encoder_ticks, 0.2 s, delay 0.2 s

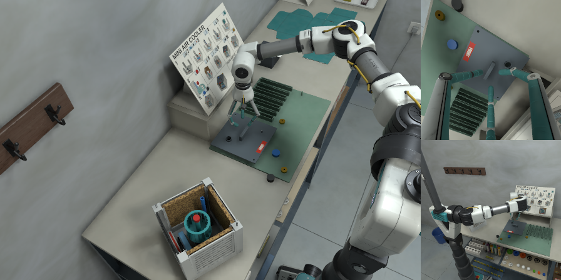R joints 94 57 -112 77 -83 72 -159, 568 -370 131, -1 1 -100, 100 -4 -1, 44, tips 0 -28 199, 25 14 199, -25 15 199. Torso joints 492. Base. Camera 146 506 1217, 36 -52 -78, -87 -49 -7
3114,2693,769,2922,1101,2864,239,44,0,-28,199,25,14,199,-25,15,199,492,0,0,2048

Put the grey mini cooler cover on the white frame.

3059,2681,768,2893,1088,2810,210,44,0,-28,199,25,14,199,-25,15,199,492,0,0,2048
